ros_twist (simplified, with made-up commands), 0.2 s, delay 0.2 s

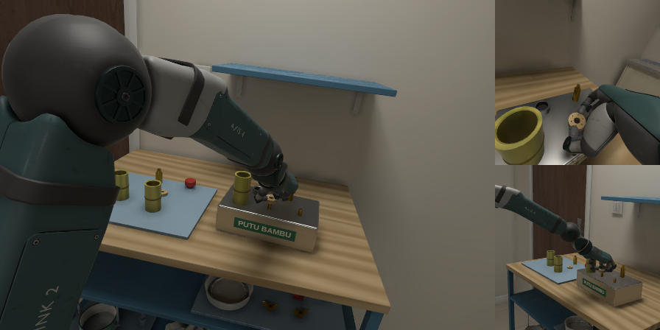R 671 -7 100, 29 39 -87, 80 -60 -1, 15, tips 17 25 107, 17 67 108, 6 45 63. Camera 39 -225 458, 84 39 -37, 46 -88 12

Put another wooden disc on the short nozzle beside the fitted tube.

twist: {linear: {x: -0.003, y: 0.002, z: -0.023}, angular: {x: 0.00, y: 0.00, z: 0.00}}
gripper: {position: 0.000}
thumb: {thumb_x: 0.000, thumb_y: 0.000, thumb_z: 0.000}
index: {index_x: 0.000, index_y: 0.000, index_z: 0.000}
middle: {middle_x: 0.000, middle_y: 0.000, middle_z: 0.000}
